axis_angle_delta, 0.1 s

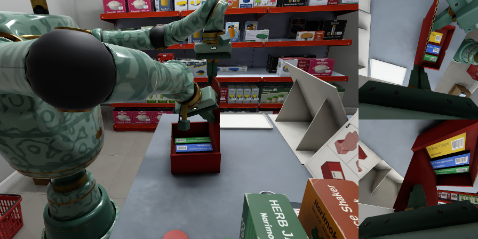R 530 -74 1024, 51 48 -72, -86 32 -40, 0. L 548 35 1114, 0 -1 -100, -100 1 0, 2. Base. Camera 428 -683 1301, 1 91 -41, 100 -2 -3

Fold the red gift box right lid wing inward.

right position: 0.3 0.2 0.1; rotation: 0.41 -0.84 0.35 0.6
left position: -0.2 -0.3 -0.3; rotation: -0.04 0.70 -0.71 1.1; gripper: 0.0
base: 0.0 0.0 0.0
